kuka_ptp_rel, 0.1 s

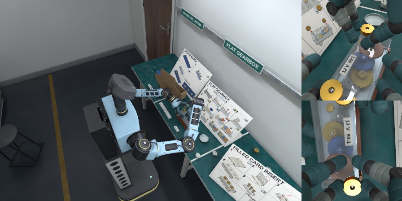R joints 68 15 -61 72 67 -97 52, 550 -48 98, 1 13 -99, 100 -6 0, 5, tips 19 -13 129, 19 8 128, -19 19 131, -19 -17 131. L joints 28 32 -37 103 68 -52 60, 535 23 88, 38 -76 -53, -90 -45 0, 75, tips 19 45 131, 19 -46 131, -19 -40 132, -19 39 132. Torso joints 661. Base. Camera -24 -658 1259, 24 60 -76, 91 -42 -4

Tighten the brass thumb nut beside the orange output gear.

R: PTP_REL {A1 -0.23, A2 -0.03, A3 0.30, A4 0.20, A5 -0.53, A6 -0.06, A7 2.05}
R: GRIP(1.5)
R: SET_thumb({thumb_x 0.0, thumb_y 3.5, thumb_z -1.0})
R: SET_index({index_x 0.0, index_y -5.8, index_z -2.6})
R: SET_middle({middle_x 0.0, middle_y -6.4, middle_z -2.9})
R: SET_ring({ring_x 0.0, ring_y 5.7, ring_z -3.0})
L: GRIP(74.9)
